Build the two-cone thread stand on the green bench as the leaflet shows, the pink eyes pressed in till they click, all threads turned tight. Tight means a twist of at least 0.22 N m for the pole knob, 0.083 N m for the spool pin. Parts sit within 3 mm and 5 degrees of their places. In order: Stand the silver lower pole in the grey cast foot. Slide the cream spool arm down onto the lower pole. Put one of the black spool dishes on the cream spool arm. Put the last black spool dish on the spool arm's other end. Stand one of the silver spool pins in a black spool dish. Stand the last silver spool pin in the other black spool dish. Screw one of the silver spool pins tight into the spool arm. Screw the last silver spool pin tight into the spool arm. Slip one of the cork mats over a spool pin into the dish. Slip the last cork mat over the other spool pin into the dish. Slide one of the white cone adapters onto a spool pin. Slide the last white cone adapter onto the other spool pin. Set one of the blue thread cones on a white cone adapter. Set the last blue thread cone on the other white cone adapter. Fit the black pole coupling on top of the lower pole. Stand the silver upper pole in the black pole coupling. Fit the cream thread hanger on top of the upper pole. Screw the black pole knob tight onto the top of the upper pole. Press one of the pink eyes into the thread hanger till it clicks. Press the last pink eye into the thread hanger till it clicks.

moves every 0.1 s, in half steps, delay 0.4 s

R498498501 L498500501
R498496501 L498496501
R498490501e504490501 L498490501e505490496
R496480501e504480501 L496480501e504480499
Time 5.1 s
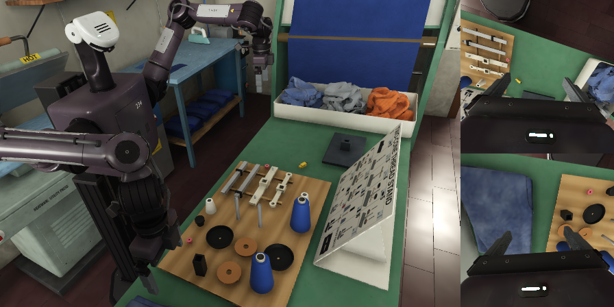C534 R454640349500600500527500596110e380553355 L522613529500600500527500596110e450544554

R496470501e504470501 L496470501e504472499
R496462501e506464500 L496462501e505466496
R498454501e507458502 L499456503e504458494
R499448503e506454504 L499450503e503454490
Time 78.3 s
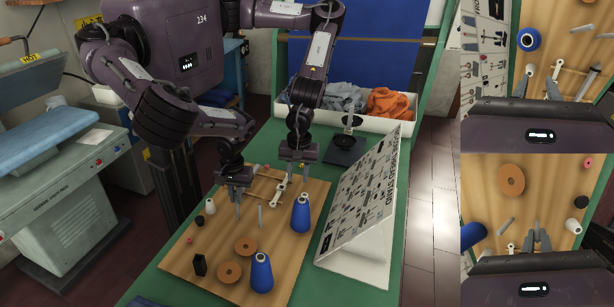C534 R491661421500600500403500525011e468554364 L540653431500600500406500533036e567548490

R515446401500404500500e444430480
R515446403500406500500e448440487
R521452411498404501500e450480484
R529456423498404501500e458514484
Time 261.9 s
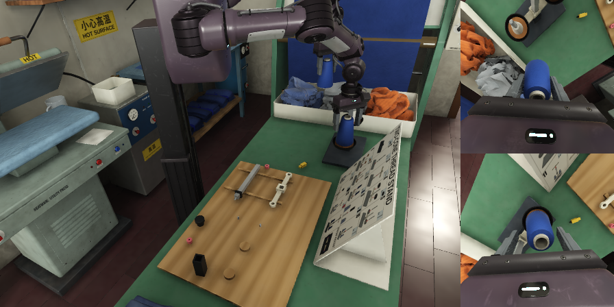C534 R596646494500600497404500471080e548539451 L589613550500600500404500471052e540518597

R459500406e488480415 L526502484
R452522392 L513500489
R443528391 L506500493
R434526396
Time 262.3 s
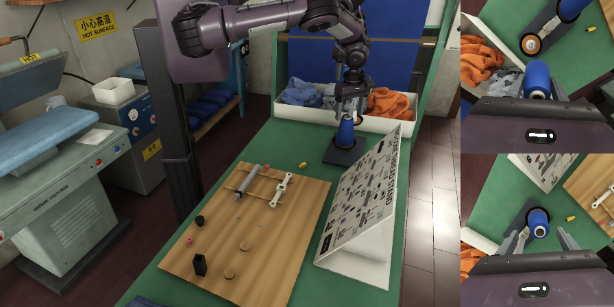C534 R597634492501600498404500471080e547531444 L606617542499600500404499471052e549522581

R421520406503500501500
R409514420e446512400
R414508440503500501500e453518424
R429504458e460518442
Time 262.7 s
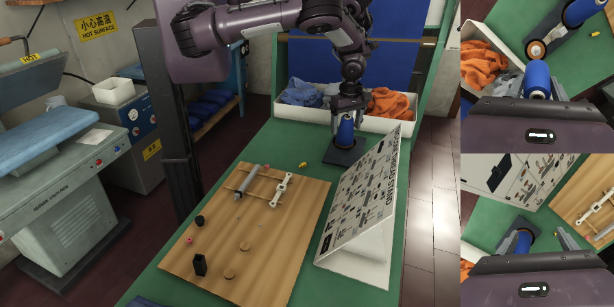C534 R586636469501600498404500471080e543528422 L612618538500600500404500472052e550523575

R453502477e471518462 L499498503
R474502488e484518478
R490498497
R496498501
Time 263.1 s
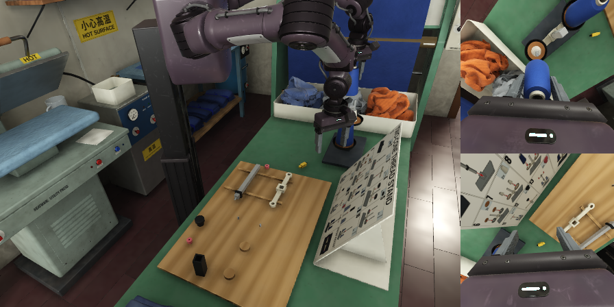C534 R570640453501600499404500471080e531529401 L612619538500600500404500472052e551523575

hold
hold
hold
hold
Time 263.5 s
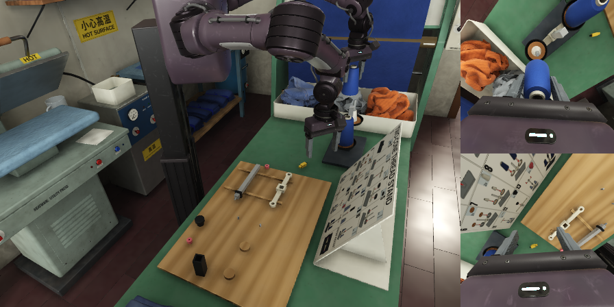C534 R562640447500600500404500471080e526532395 L612618538500600500404500471052e551523575

L497498503
R499498503
R499498504 L495498504
hold
hold
